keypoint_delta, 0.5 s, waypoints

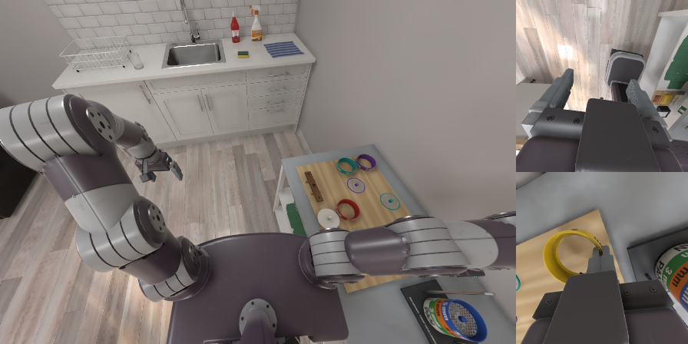R 702 739 73, 22 98 0, 2 0 -100, 4. L -359 572 357, 0 100 0, 100 0 6, 94. Base. Camera 804, 0 83 55, 100 0 0

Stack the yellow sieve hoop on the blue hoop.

R335428453504500482489501494 L499500500501500500501501500 B500500500
